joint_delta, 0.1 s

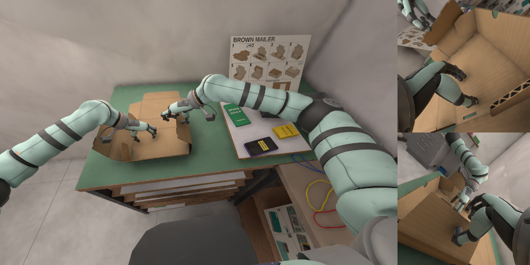R joints 77 44 -63 95 113 -51 -13, 503 23 111, 3 24 -97, 12 96 24, 28, tips 12 12 90, 13 68 91, 5 37 62. L joints 53 54 -45 94 111 -72 -20, 514 161 15, 0 -1 -100, -22 98 -1, 52, tips 13 -7 105, 18 -71 105, 3 -72 105. Torso joints 210. Base. Head -8 44. Camera 157 -12 504, 59 -10 -80, -14 -99 2

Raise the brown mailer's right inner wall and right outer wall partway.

R513458481476466522518499t500500500i500500500m500500500 L491498504495501507486497t501498500i500500500m499501500 T498 B500500500 E500500
